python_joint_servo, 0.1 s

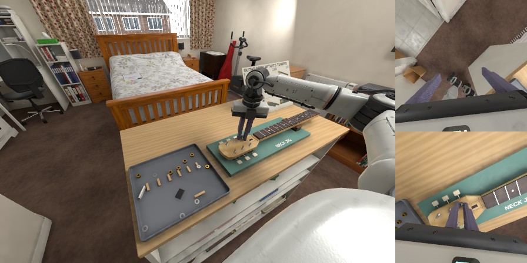R joints 83 77 -79 94 -91 94 57, 430 -468 63, 0 0 -100, -64 -77 0, 15. L joints 120 59 -102 99 -72 102 -92, 439 322 202, 0 0 -100, 74 -68 0, 128. Torso joints 365. Base. Camera 142 -46 467, 66 -42 -62, -54 -84 0
right.servo_j([1.446, 1.343, -1.387, 1.649, -1.591, 1.636, 0.996])
right.gripper.move(0.015)
left.servo_j([2.096, 1.029, -1.778, 1.729, -1.263, 1.774, -1.609])
left.gripper.move(0.128)
torso.move(0.365)
base.move(0.000, 0.000, 0.000)

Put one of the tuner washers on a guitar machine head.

right.gripper.move(0.030)
